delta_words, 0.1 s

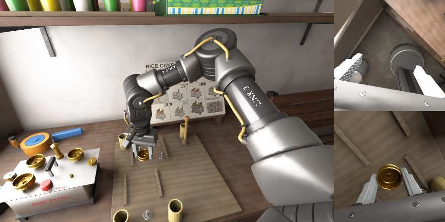R -92 470 431, 0 100 0, -98 0 18, 48. L -502 260 -57, 0 100 0, 76 0 65, 110. Base. Head -34 32. Camera 541, 0 53 85, 100 0 0

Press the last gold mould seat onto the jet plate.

R left 38 up 34 near 24 cw 7 close 10 L left 1 tipaway 0 B500500500
